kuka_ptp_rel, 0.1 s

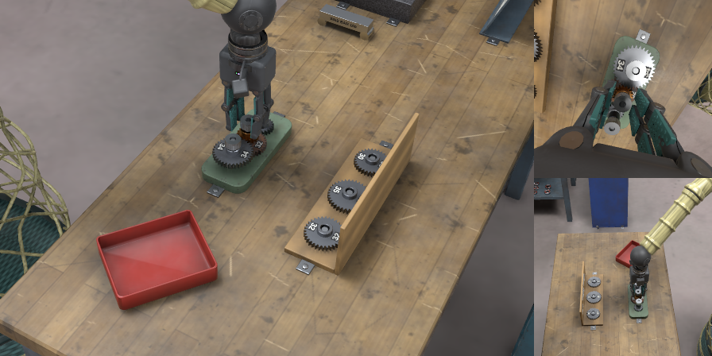R joints 143 -11 29 89 -12 -54 122, 739 129 87, 1 -1 -100, -100 -7 -1, 34. Torso joints 517. Base. Camera 1271 -795 1042, -33 61 -72, 87 49 2

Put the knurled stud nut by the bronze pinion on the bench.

GRIP(0.3)
